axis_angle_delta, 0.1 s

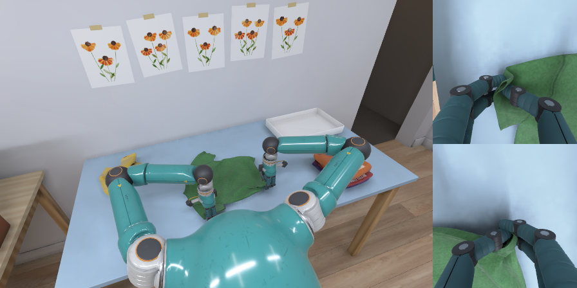R 403 -285 30, 1 0 -100, -100 9 -1, 0, tips 0 1 140, 12 0 143, -12 8 147. L 335 17 32, 0 -1 -100, 100 9 0, 0, tips 0 3 140, 12 -6 144, -12 -7 145. Base. Camera -246 116 843, 77 -20 -60, -30 -95 -6

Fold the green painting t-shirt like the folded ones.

right position: -0.4 0.0 0.0; thumb: 0.0 2.0 -1.3; index: 0.0 -1.5 -0.9; middle: 0.0 -2.5 -1.4
left position: 0.2 0.0 0.3; rotation: 0.00 0.00 -1.00 0.5; thumb: 0.0 -2.0 -1.3; index: 0.0 1.9 -1.0; middle: 0.0 2.0 -1.1
base: 0.0 0.0 0.0
